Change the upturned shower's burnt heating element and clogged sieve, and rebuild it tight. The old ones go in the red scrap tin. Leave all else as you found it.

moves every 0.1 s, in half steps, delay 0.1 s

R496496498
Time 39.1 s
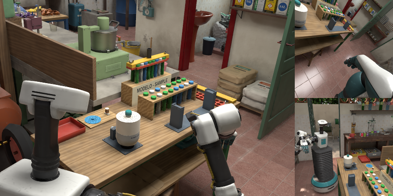C526 R567657468500600500532500595096t515488623i521606624m504606625r487607622l472604602e568675401

R496492498
R496484498e500490496
R496472498e498480495
R495460496503500499500e496466488
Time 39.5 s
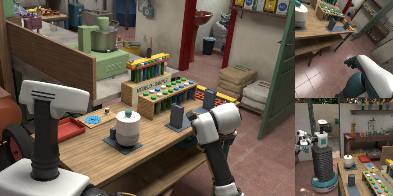C526 R567655468500600501532500595096t515488623i521606624m504606625r487607622l472604602e567673401

R495444491505500498500e496456488
R493426486505500498500e498448495
R492408484508500497500e499434493
R491412485e498434488
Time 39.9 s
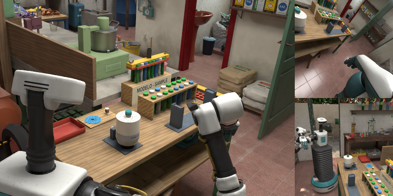C526 R566642466501600504532495595096t515488623i521606624m504606625r487607622l472604602e567663401

R491420485505500498500e499436482
R493424486505500498500e499438482
R492424488505500498500e499438482
R492422488505500498500e500438485
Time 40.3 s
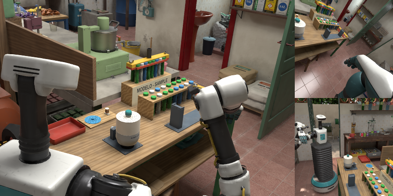C526 R566628463502600508531491595096t515488623i521606624m504606625r487607622l472604602e566654399

R492426488e501440483
R494426489503500497500e501440483
R493428491503500497500e501440483
R493430491e501442483
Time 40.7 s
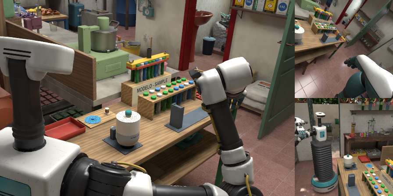C526 R565613461504599512531487594096t515488623i521606624m504606625r487607622l472604602e565639398

R493432491503502499500e501442483
R493434491e501442483
R494432493503500499500e500442485
R494430493e502440486
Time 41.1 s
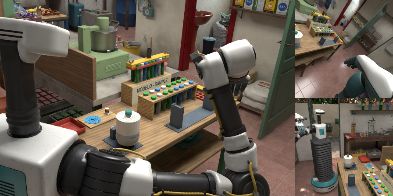C526 R564600459504599514531485594096t515488623i521606624m504606625r487607622l472604602e565628397

R493432495501500498500e502442486
R493436495e502444484
R495438496501502498500e502444486
R494440498e502444486
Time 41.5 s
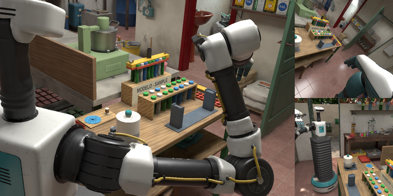C526 R564590458505599516531484594096t515488623i521606624m504606625r487607622l472604602e565620396

R494440498e502446486
R494446498500500500500e502448486
R496458500e504452476
R497470501e504466476
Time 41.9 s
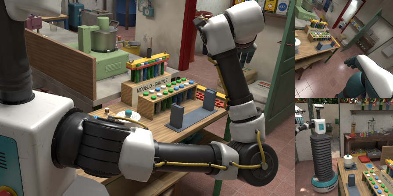C526 R563579457505599516531483593096t515488623i521606624m504606625r487607622l472604602e564610396

R497480503e503478482
hold
hold
hold
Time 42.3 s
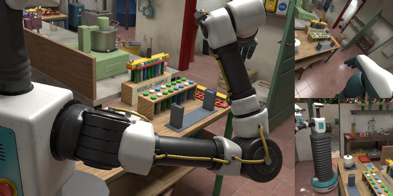C526 R564577457505599516531483593096t515488623i521606624m504606625r487607622l472604602e565605393

B500499501
B500497504
B500494509
B499490514
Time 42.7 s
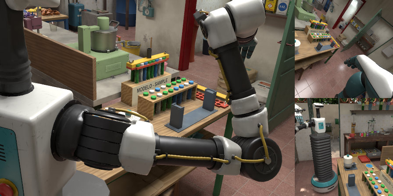C526 R563577458505599516531483594096t515488623i521606624m504606625r487607622l472604602e565605394

B499487520
B499483525
B499479530
B499476534
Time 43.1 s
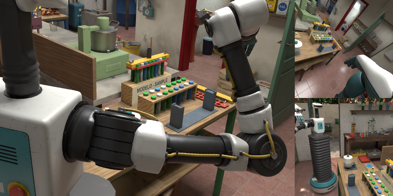C526 R565577463504599516525483595096t515488623i521606624m504606625r487607622l472604602e569605398

B499473539
B500470544
B500467549
B499464553
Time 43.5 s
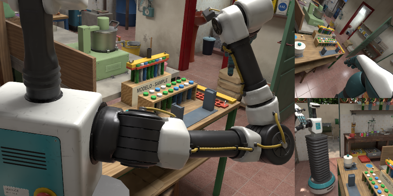C526 R566577473502599517514483598096t515488623i521606624m504606625r487607622l472604602e578605409

B499461556
B499459559
B500457563
B500455566
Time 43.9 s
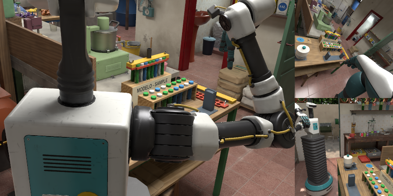C526 R567577489499599517496483598096t515488623i521606624m504606625r487607622l472604602e591605430

B500453569
B500451571
B500450574
B500449574
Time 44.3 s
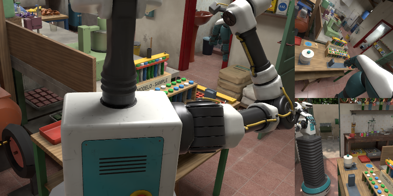C526 R563577507495599516476483596096t515488623i521606624m504606625r487607622l472604602e598605454

B500448575
B500447576
B500447578
B500448577
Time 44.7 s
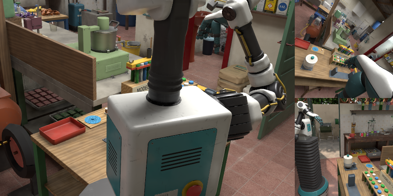C526 R557577522492599515458483589096t515488623i521606624m504606625r487607622l472604602e601605474

B501448577
B501447576
B500447576
B500449574
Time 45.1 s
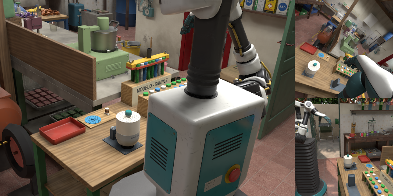C526 R546577538489599513440483578096t515488623i521606624m504606625r487607622l472604602e600605501

B500450573
B500452571
B500454568
B500456565
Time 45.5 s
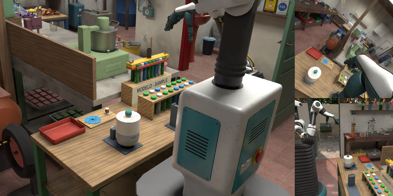C526 R534577552487599511425483564096t515488623i521606624m504606625r487607622l472604602e593605526

B500457563
B499459559
B499462555
B499465552
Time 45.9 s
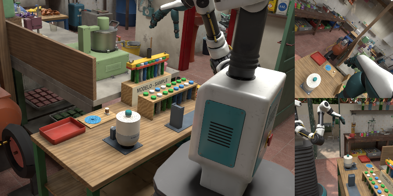C526 R519577561485599508414483548096t515488623i521606624m504606625r487607622l472604602e580605550

B500467548
B499470544
B499473539
B499477534
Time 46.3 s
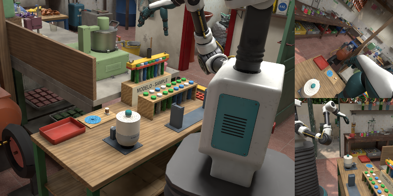C526 R509577565484599506409483538096t515488623i521606624m504606625r487607622l472604602e573605560

B500480529
B499484524
B499487519
B499491514
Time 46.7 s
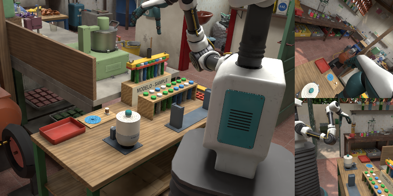C526 R502577567484599505406483531096t515488623i521606624m504606625r487607622l472604602e565605568

B500494508
hold
hold
hold
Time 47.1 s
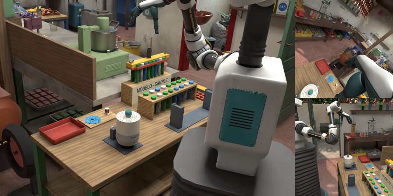C526 R501577568484599504406483529096t515488623i521606624m504606625r487607622l472604602e563605570

hold
hold
Ri501500500r500489501l500498501
Ri502500500m501500500r500458494l502476507
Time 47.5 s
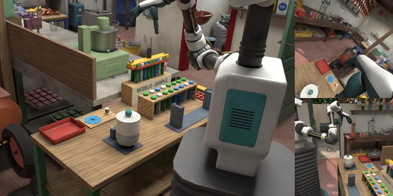C526 R501577568484599505406483529096t515488623i521606624m504606625r487606622l472604602e564605570

Ri502500500m502500500r502437467l506446496
Rm502500500r503450448l507439468
Rl505462455
Rl501489465
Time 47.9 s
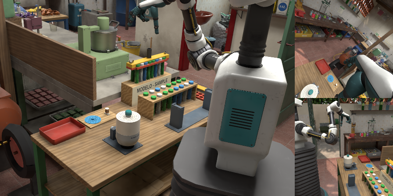C526 R501577568484599504406483529096t515488623i523606624m506606625r490540575l479538577e564605570

Rl500500486
Rt500501500i501499500m500499500r500501495l500501494
R490514502500502500500t500512501i500485501m500488500
R478546510499504497500i500485501
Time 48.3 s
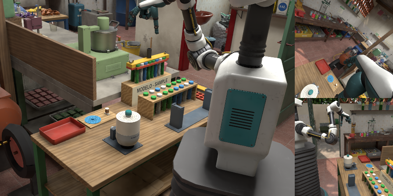C526 R501577568484599505406483529096t515489623i524604625m506605625r490540568l478538561e564605570

R466580519500506496500t500514501i500487500m500488500r500500499
R458602522498508495500t500512500i500489500m500488500
R457618519498508495500t500513500i500488500m500488500
R459628515499508493500t500512500i500495500m500488500
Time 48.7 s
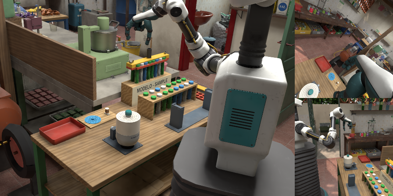C526 R493597572487599504407487534061t515509624i523583625m506586625r490540566l478539560e574613570

R463636511499510493500t500505500i500495500m500495500
R467644506499510493500t500503500m500495500
R477644499499510493500t500504500i500497500l500500499
R484642491499510493500t501522496i499489498m500488497r500500497l501501498
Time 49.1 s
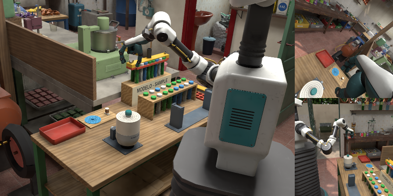C526 R488621574492600503408491539049t515515624i523578625m506579625r490540566l478539560e576625566

R493632486498510495500t500509499i500494499m500495499r500500499l500500499
R499628482498510495500t500495500i501502500m500502500r500500501l500500501
R504610480498508495500l500500501
R506594476498508495500m500504501r500500501
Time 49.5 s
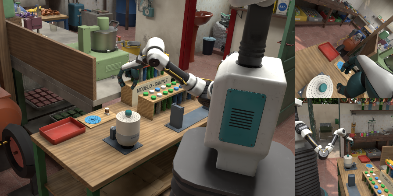C526 R487647572496600501411496545038t515522624i524574625m506575625r490540566l478539559e577642554

R505562483
R502530490
hold
R501496498
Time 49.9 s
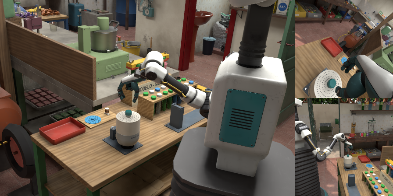C526 R488659570498600501412498548046t515516624i524577625m506578625r490540566l479539559e579651546

hold
hold
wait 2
R498496495
R498494495
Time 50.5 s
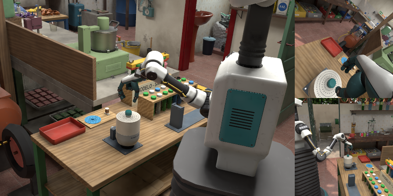C526 R488658570498600501412498548046t515516624i524577625m506578625r490540566l479539559e579651546

R498494495
hold
hold
hold
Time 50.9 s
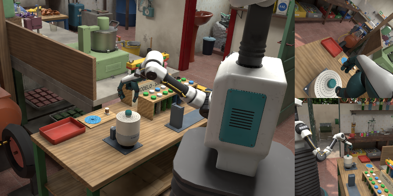C526 R488658569498600501412498548046t515516624i524577625m506578625r490540566l479539559e578652545

R499494497501512498500
R501494498501528498500
R498510499500554500500
R498530499500576500500
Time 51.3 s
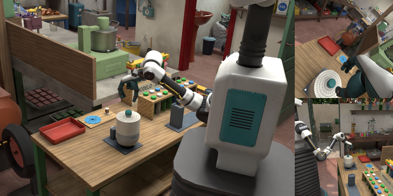C526 R488658570499600501418498558046t515516624i524577625m506578625r490540566l479539559e575654542

R500542496500590500500
R500544496501596498500
R502546496501598498500
R501550498501596498500
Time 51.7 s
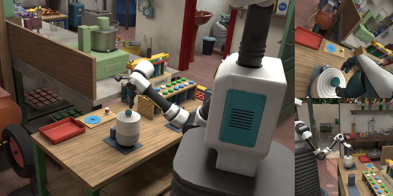C526 R488667570499600501473499596046t515516624i524577625m506578625r490540566l479539559e555664517

R503554499503570499500
R503556499503538499500
R503540499501514498500
hold
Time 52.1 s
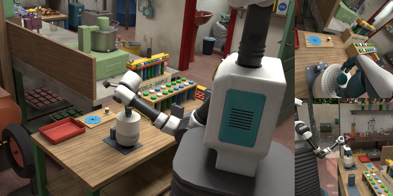C526 R488677570500600502505498600046t515516624i524577625m506578625r490540566l479539559e551664511

hold
hold
R500498496
R499502497
R501506498
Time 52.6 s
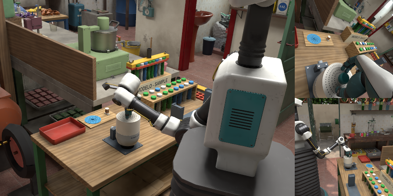C526 R488678570500600501506499600046t515516624i524577625m506578625r490540566l479539559e551664511

R501508498
R501496498
hold
R501496498t500500501
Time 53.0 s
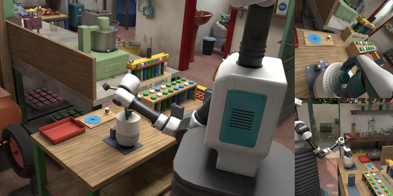C526 R488679570500600501506499600046t515516624i524577625m506578625r490540566l479539559e551664511

hold
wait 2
R502496496t500502499i500499500m500499500
R503486497502498501500t500505499i500496500m500495500
R506476496502496501500
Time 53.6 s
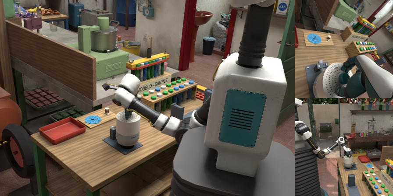C526 R488678570500600501506499600045t515517625i524577625m506577625r490540566l479539559e551664510

R503478497500494500500t500504500i500496500m500495500
R502488496500494500500t499503500i500496500m500495500
R501496498500494500500t499503500i500496500m500495500
Rt500503500i500496500m500495500
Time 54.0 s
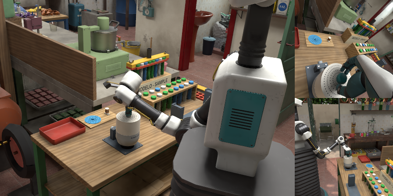C526 R488676569500600501502499600034t515522624i524572625m506571625r490540566l479539559e551664511

R501496498500494500500t500503500i500496500m500495500
R501496498500490500500t500503500i500496500m500495500
R501496498500472500500t500499500i500496500m500500499
R501496498500450500500i500496500m500501499
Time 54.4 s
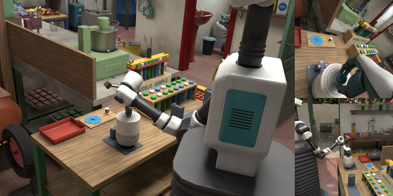C526 R488676570500600501498499600027t515525624i524567625m506566626r490540566l479539559e553664511

R502496496500436500500t500504499i499499500m500497499
R502496496500430500500t501513497i499496498m500492498r500500497l500500498
R502496496499416502500t501513497i499495498l501500497
R501496498499400502500t500515497i499492498m500492498r500500497
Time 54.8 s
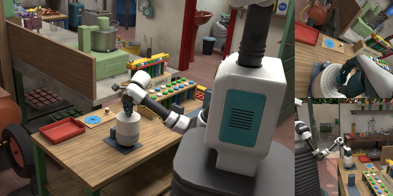C526 R489676570500600501455499589025t516526624i524566625m506565625r490540565l479539558e567665520

R502496496499392502500t500516496i499491498m500492497r500500497l501501497
R500496496499390502500t500519495i499490497m500491496r500500497
R500496496497390501500t500521494i498489497m500489496r500500497l500500498
R502496496498392499500r500500497l500500498
